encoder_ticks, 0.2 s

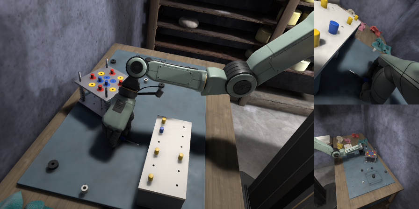R joints -7 33 62 34 -81 -68, 688 201 893, 0 0 -100, 27 96 0, 10, tips 22 35 129, 23 77 131, 8 52 89, -13 48 79. Torso joints 732. Base. Camera 547 664 1493, 5 -75 -66, -98 -17 12
1964,2427,2754,2436,1130,1274,10,22,35,129,23,77,131,8,52,89,-13,48,79,732,0,0,2048

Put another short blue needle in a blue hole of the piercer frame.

1964,2426,2770,2435,1117,1283,10,22,35,129,23,77,131,8,52,89,-13,49,79,732,0,0,2048
